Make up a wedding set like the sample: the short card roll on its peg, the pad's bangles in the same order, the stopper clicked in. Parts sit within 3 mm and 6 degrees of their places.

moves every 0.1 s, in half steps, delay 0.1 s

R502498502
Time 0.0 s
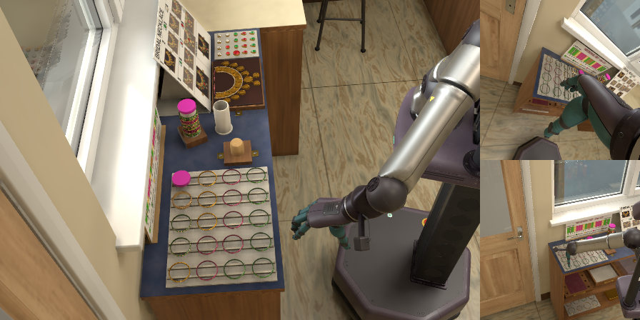C551 R534763399500600500405500530096t515488623i521606624m504606625r487607622l472604602e615666449

B502504504
B507514516
B513528532
B519541546
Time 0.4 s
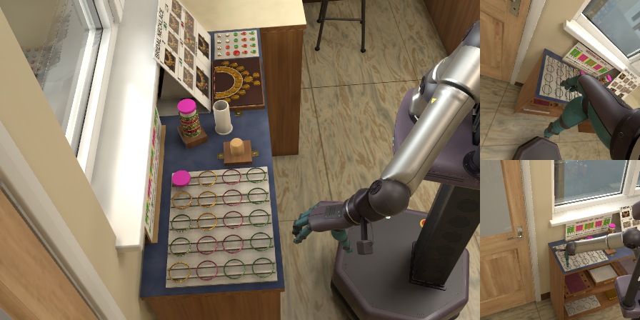C551 R535762394500600500404500528096t515488623i521606624m504606625r487607622l472604602e614666447

B523550556
B525555562
R500500502 B525556563
B523552559
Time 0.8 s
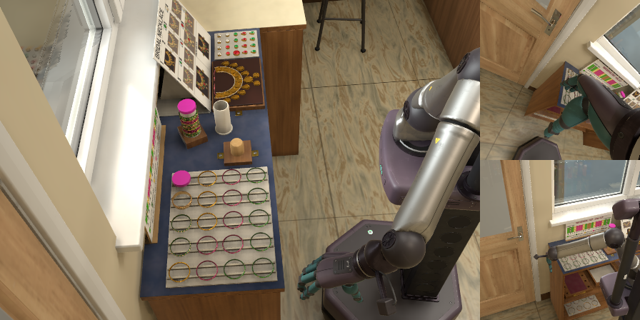C551 R536763360500600500401500512096t515488623i521606624m504606625r487607622l472604602e607666427

B520544550
B515532538
B509518522
hold
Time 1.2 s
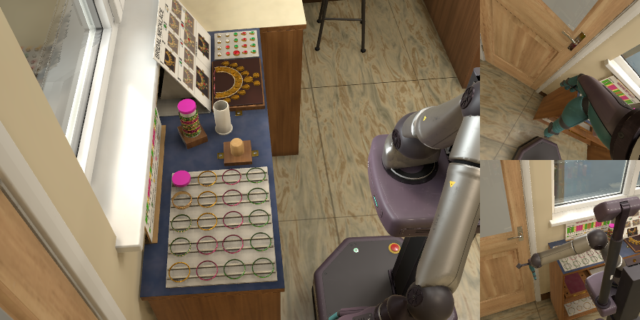C551 R542764334500600501400500498096t515488623i521606624m504606625r487607622l472604602e603666408

hold
hold
hold
hold
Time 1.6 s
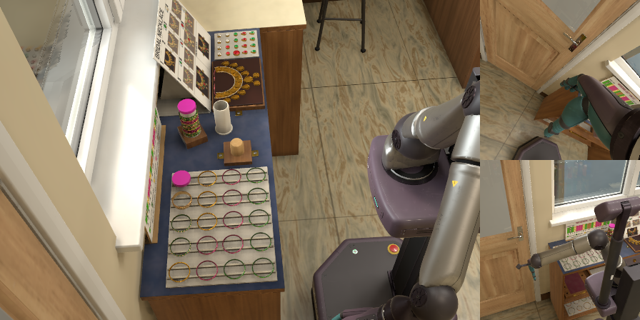C551 R543763334500600500400500498096t515488623i521606624m504606625r487607622l472604602e603666407

hold
hold
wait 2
Ri501500500r500494501l500499500
Ri502500500m501500500r500467498l502482507
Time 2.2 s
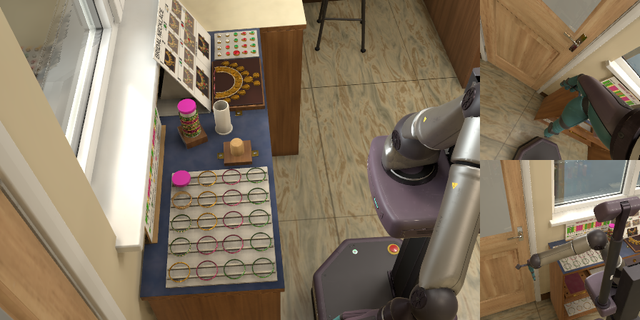C551 R543763334500600500400500498096t515488623i521606624m504606625r487607622l472604602e603666407

Rm502500500r502438474l505451500
Ri502500500m502500500r502445453l507438474
Rr503469452l505456455
Rl503484459
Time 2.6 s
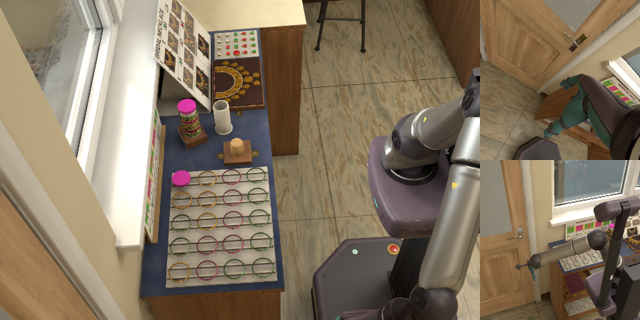C551 R543763334500600500400500498096t515488623i523605624m506606625r489547598l476555602e603666406

Rr500499491l500499479
hold
Rr501500498l501500498
R496500504
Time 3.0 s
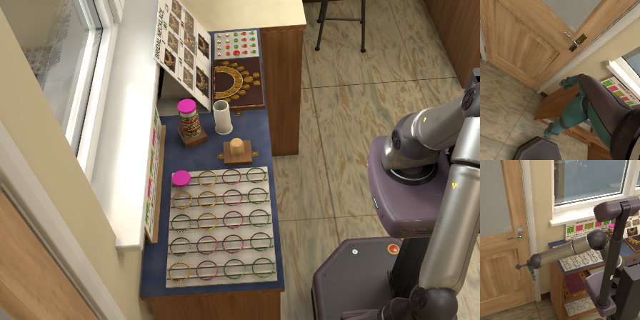C551 R543763334500600500400500498096t515488623i524605624m506606625r490540570l478538560e603666406

R488500507500504500500r500500498
R475502513500506500500r500500498
R463502518500510500500
R451504525500512500500r500500498e474502493
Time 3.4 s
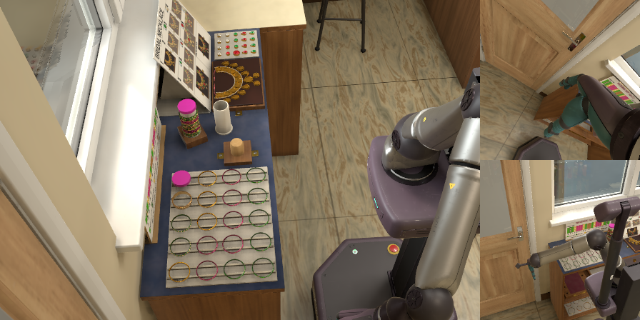C551 R540763335500600500400500500096t515488623i524605624m506606625r490540568l479539560e602666406

R440506531500514500500e468502494
R428508540500518500500e462502494
R417510549498520500500e460504494
R409510557498524500500e454506495
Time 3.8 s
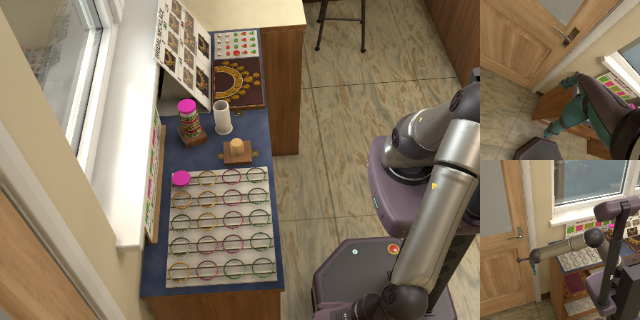C551 R529765340500600500400500509096t515488623i524605624m506606625r490540566l479539560e598667405

R402510568500526500500e448506497
R396512578500528500500e442506499
R391512588500532500500e438506501
R387514600498534500500e434506506
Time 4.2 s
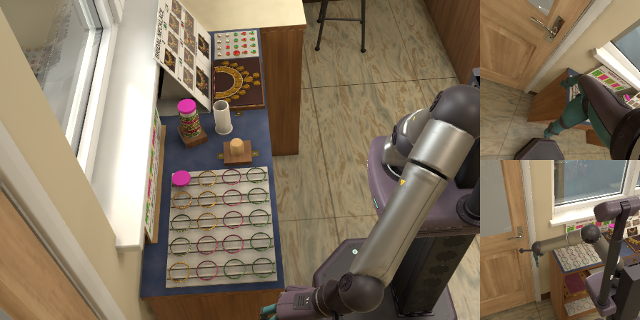C551 R512767351501600500403501525096t515488623i524605624m506606625r490540566l479539560e589667405

R386516613498536500500e431508512
R387518625498536500500e427508518
R390518636500538500500e423508524
R394518648500540500500e422508530
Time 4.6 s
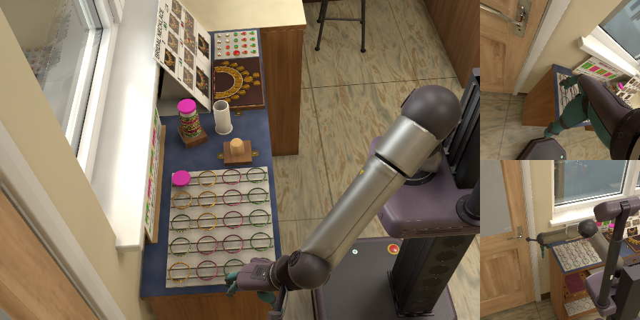C551 R492770370501600499410501545096t515488623i524605624m506606625r490540566l479539560e577668407

R399518660498542502500e422508536
R405518670498542502500e424506544
R412520679496540502500e427506552
R420522685494538502500e429506558
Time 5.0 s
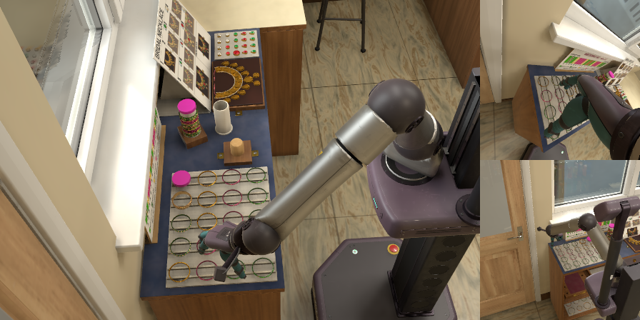C551 R474774397500600498424502565096t515488623i524605624m506606625r490540566l479539560e564669413

R428522688490534503500e434506566
R439522690486530505500e442504573
R447520691484524509500e448502581
R455520693485522513500e457502585
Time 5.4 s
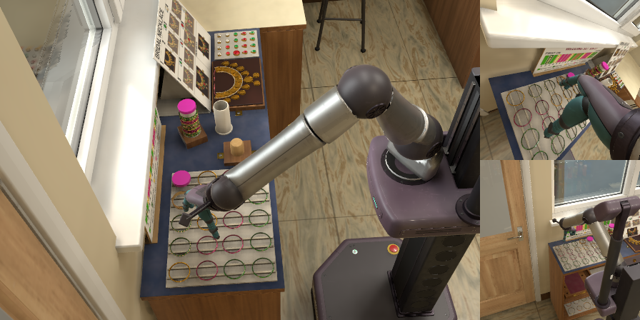C551 R461778429498600492439505579096t515488623i524605624m506606625r490540566l479539560e552670424

R465516692483518517500
R477512690483516519500
R489508689485514521500
R498502686487514523500
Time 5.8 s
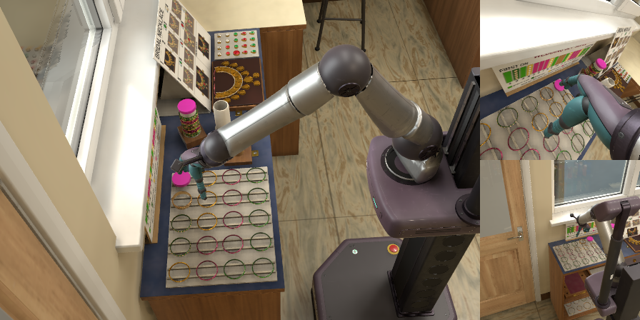C551 R454781461488598482447508584096t515488623i524605624m506606625r490540566l479539560e545670439

R510500682489516525500
R520496675491516525500
R529494667495516524500
R537492658497514524500
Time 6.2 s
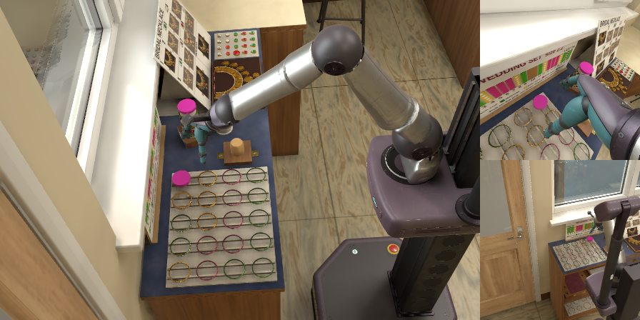C551 R455781492473594478453507588096t515488623i524605624m506606625r490540566l479539560e543670454

R544490648499514524500
R550488637501514522500
R551486625501512520500
R552488611503512518500
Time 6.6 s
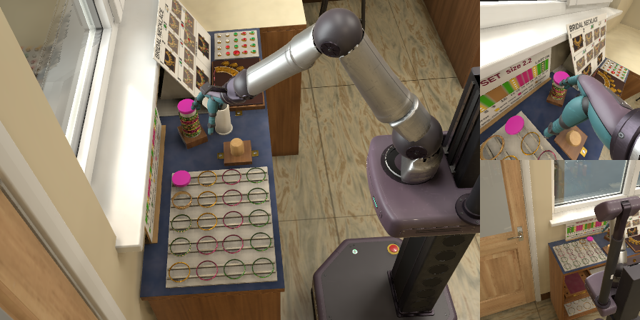C551 R461779517459589480460502592096t515488623i524605624m506606625r490540566l479539560e545670467

R552488599503512516500
R549488585505510516500
R546488574505510514500
R539488560505508512500
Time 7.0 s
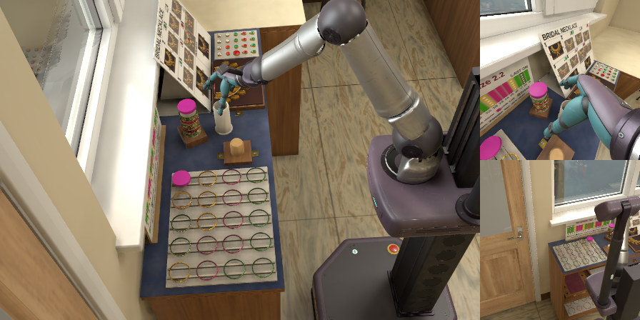C551 R469777535449585485466497594096t515488623i524605624m506606625r490540566l479539560e548670476

R533490548502506508500
R526492537502504506500
R519494523
hold
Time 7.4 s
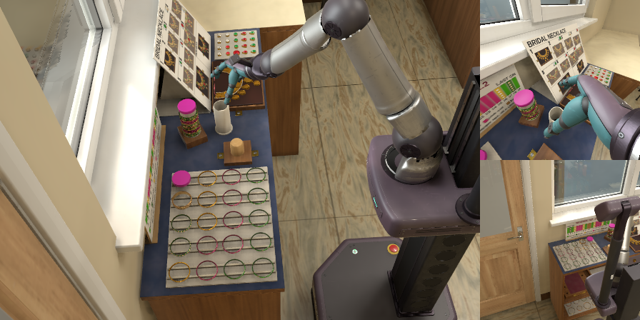C551 R474776543444582488470493595096t515488623i524605624m506606625r490540566l479539560e550670480

R506498504500502502500
hold
hold
hold
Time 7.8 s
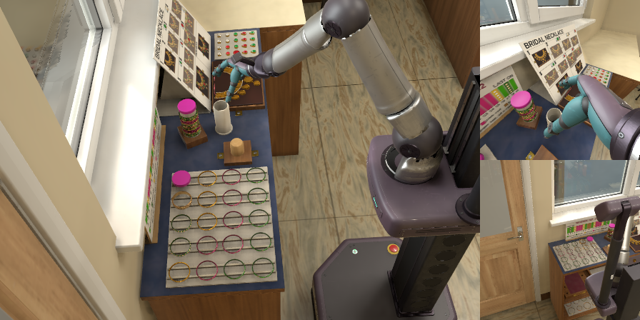C551 R475775544444582489471493595096t515488623i524605624m506606625r490540566l479539560e551670480

hold
hold
hold
R504498498
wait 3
R498516500t500506501i500491501m500493500
R492536498t500512501i500485501m500488500
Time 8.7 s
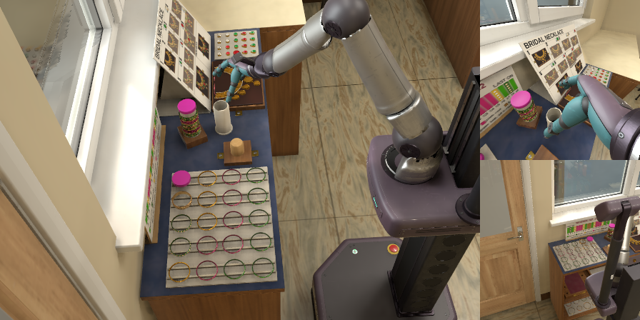C551 R475775544444582489471493595096t515488623i524605624m506606625r490540566l479539560e551670480

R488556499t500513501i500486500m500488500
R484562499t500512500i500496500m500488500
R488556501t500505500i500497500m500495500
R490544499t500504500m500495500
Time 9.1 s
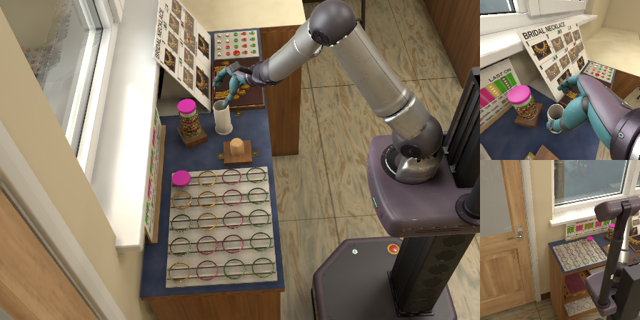C551 R473785544444582488471493595073t515503624i524591625m506591625r490540566l479539560e544675481

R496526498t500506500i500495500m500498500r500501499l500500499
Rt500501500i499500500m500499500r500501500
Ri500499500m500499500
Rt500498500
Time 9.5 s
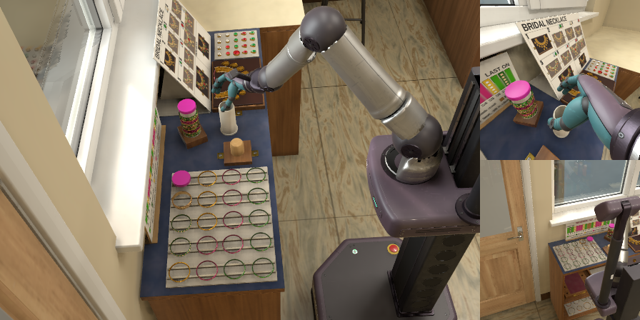C551 R471789544444582489471493595066t515507624i523588625m506588625r490540566l479539559e540679482

hold
R504500500
R520500497500502500500
R542500492500506500500
R559498489500510500500e500486472
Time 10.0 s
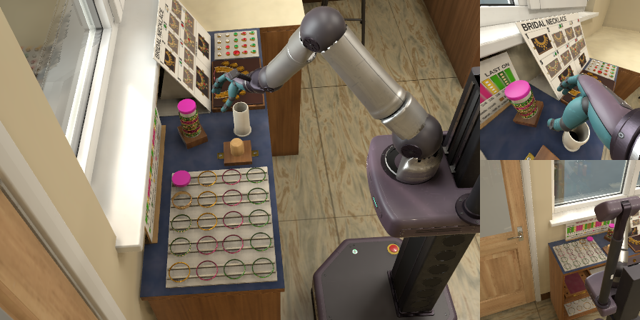C551 R472790544444582489471493595067t515506624i524587625m506588625r490541566l479539559e540679482

R567498486502512500500
R563498488
R552500491500504500500
R534500494
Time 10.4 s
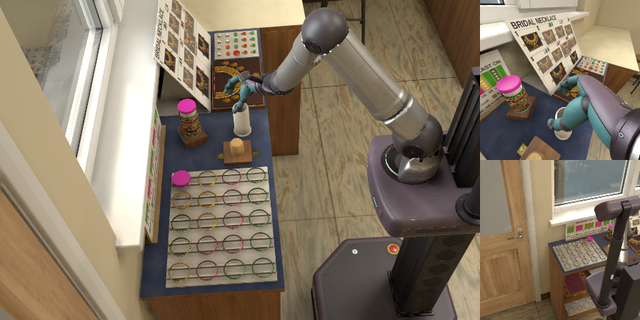C551 R482790542443582493477492597067t515506624i524587625m506588625r490541566l479539559e540677477

hold
hold
hold
R504520498
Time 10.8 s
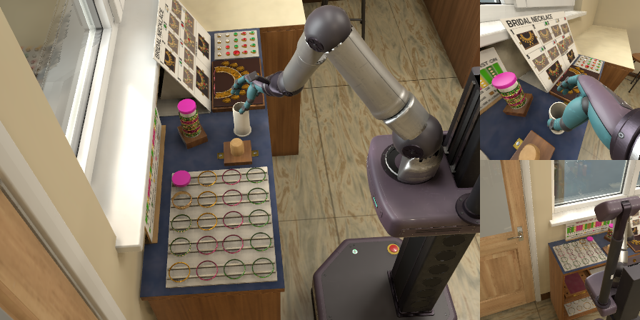C551 R486790541443582492477493597067t515506624i524587625m506588625r490541566l479539559e541676478

R506544498
R506568496
R504576498
R504570498
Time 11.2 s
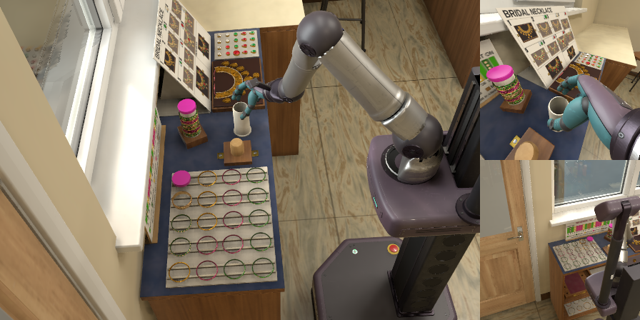C551 R487798541443582492477493597067t515506624i524587625m506588625r490541566l479539559e537680479

R504556500t500506500i500494500m500494500
R502534500t500512500i500488500m500488500
R502516500t500512500i500488500m500488500
Rt500502500i500499500m500499500
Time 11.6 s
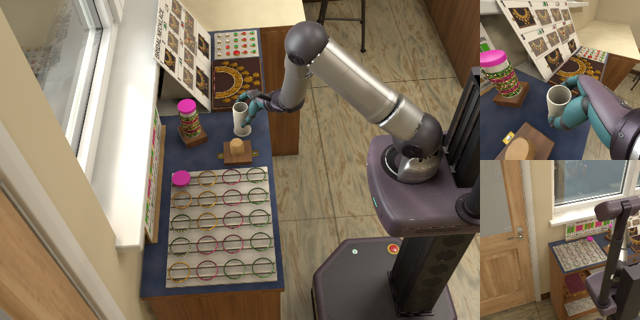C551 R487807541443582492477493597051t515513624i524579625m506580626r490541566l479539559e531688482

Rt500505499i500499499m500499499r500500498l500501498
Rt500506499m500498499r500500497
Rt500507499i500497499m500496499l501500497
Ri499496500m500496499r500500497l501500498
R502494498t500506500r500500497l500500498
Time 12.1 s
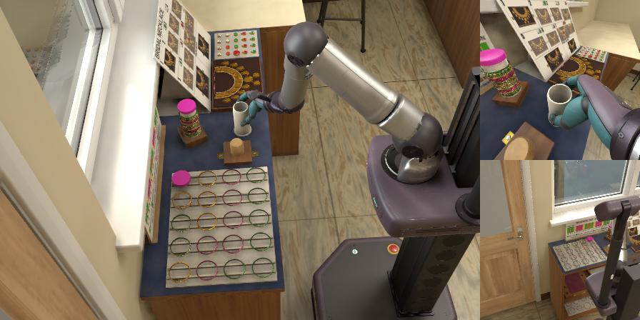C551 R487807541443582492477493597046t515517624i524577625m506578625r490540563l479539557e531689482

R502474498m500496500l500500498
R500450492i500497500r500500497l500500498
R497424476500498500500l500501498
R494414456500494500500e545428447
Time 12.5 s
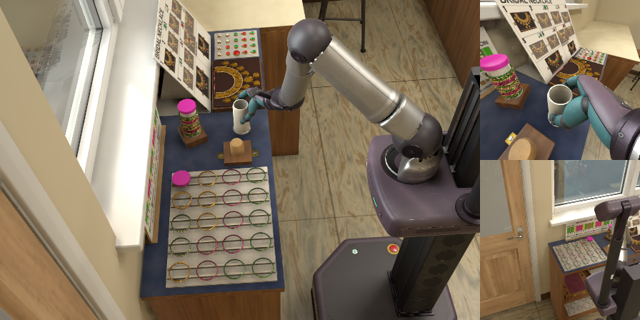C551 R487802541443582492477493597046t515516624i524577625m506578625r491540560l479540554e533686481

R490416432500492500500r499501498l500501499e546430435
R487428415500490500500
R484448403500488500500
R484468401500488500500
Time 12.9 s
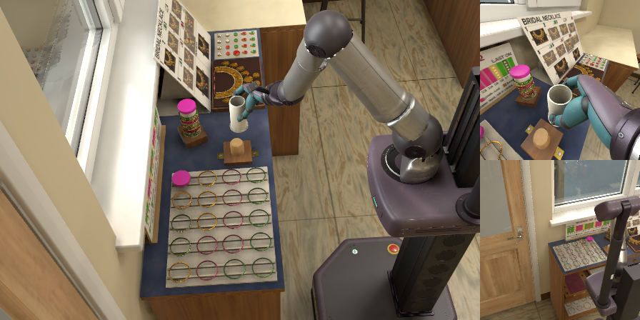C551 R485789529444582490473493596046t515516624i524577625m506578625r490541558l478541553e540674471

R487494417500490500500r500501499l500501499
R491514438500492500500
R496520468
R499512486
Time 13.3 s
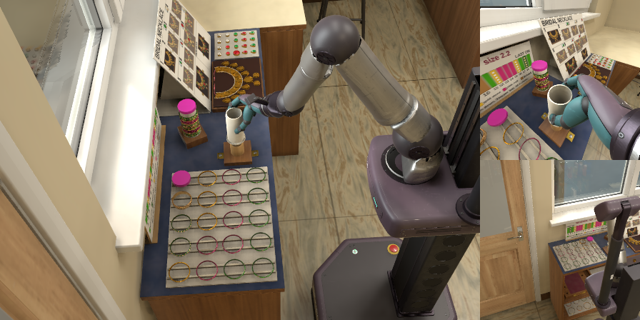C551 R483788515445582487467493594046t515516624i524577625m506578625r490542557l478542552e543671462

hold
hold
hold
R502508502500500498500
R502516504502500496500
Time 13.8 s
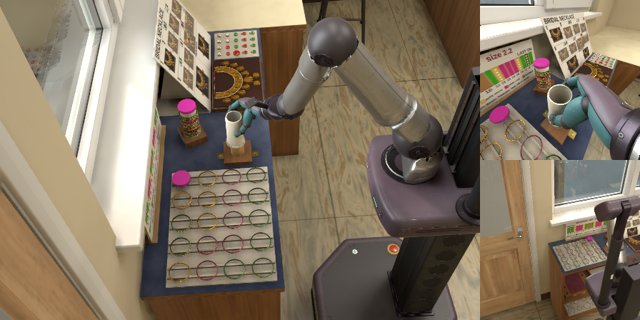C551 R482789514444582487467493594046t515516624i524577625m506578625r490542557l478542552e541672462

R502524504
R502528502
R502540500
R502548500
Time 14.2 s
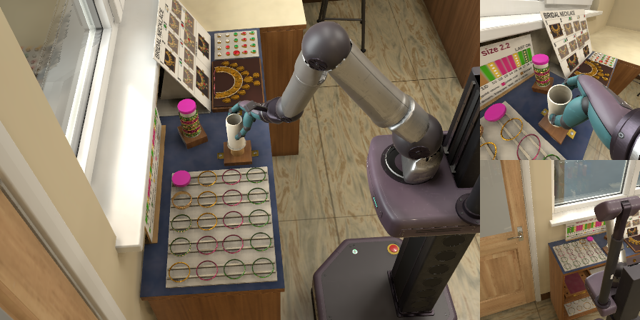C551 R483793515446583487466493594046t515516624i524577625m506578625r490542557l478542552e538674462

R502552500e458544504
R502544500e464540502
R502528500e476526499
hold
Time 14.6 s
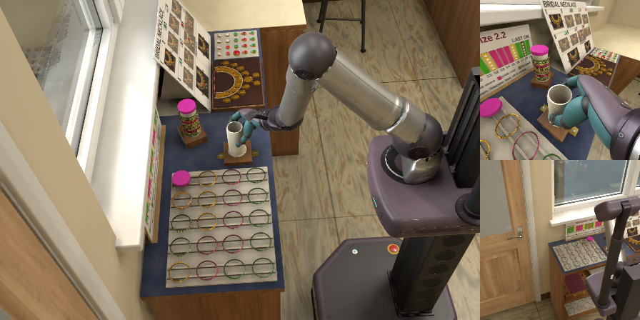C551 R482802514446583487466493594046t515516624i524577625m506578625r490542557l478542552e532681463

R502502500500500500500
hold
Rt502507499
Rt501505499i500498500m500497499
Rt500501500i500499500m500499500
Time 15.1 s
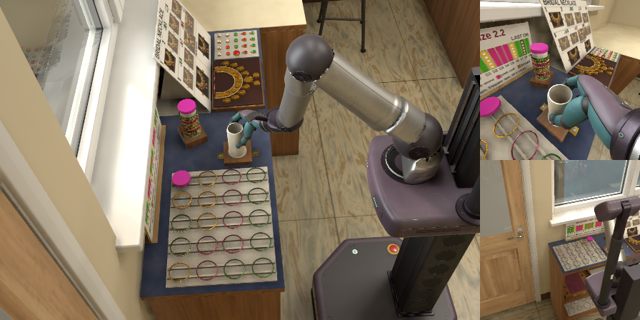C551 R483803515446583487466493594046t515516624i524577625m506578625r490542557l478542552e530683463

R502498500t499499500i500501500m500501500
R502496500t499497500i500503500m500503500
R502490500t500495500i500505500m500505500
R502464500t500485500i500514500m500515500r500499504l500499501
R502432498t500487500m500512500l501497503
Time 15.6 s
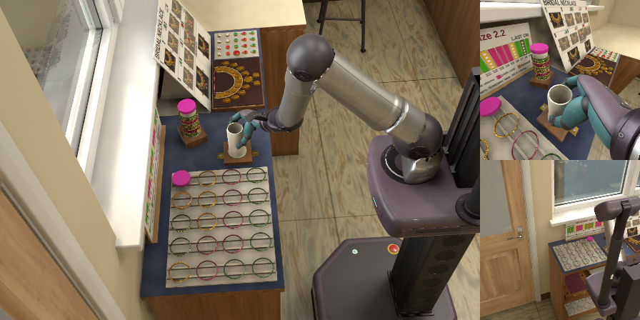C551 R483802514446583487466493594054t515512624i524581625m506582626r490542557l478542552e531682463

R503400490500494500500t500491500l500499503
R509388475500490500500r500500502l501498503
R519400447498486500500r500500502l501500505
R527428416498484500500r500500502
